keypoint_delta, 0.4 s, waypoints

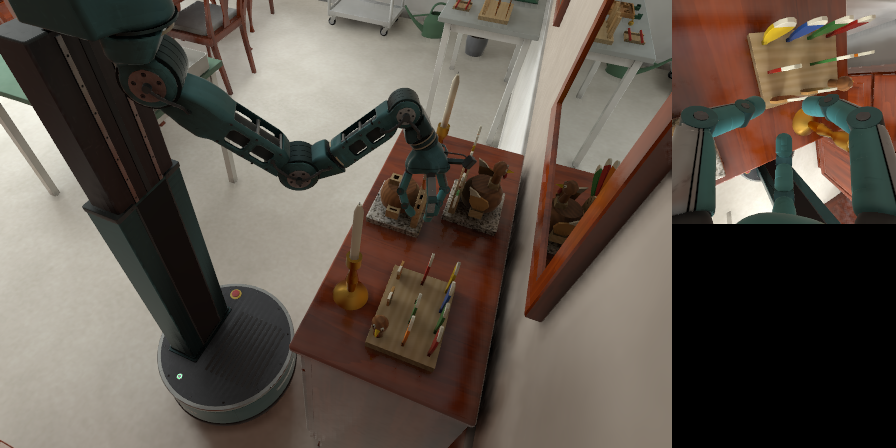R 222 695 643, 4 85 -52, -86 -23 -45, 43, tips 0 -30 153, 26 15 152, -26 15 153. Base. Camera 899, 2 76 65, 100 -3 0

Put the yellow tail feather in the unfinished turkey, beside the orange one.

R499505496505500501497497497t500500500i500501500m500500500 B500500500
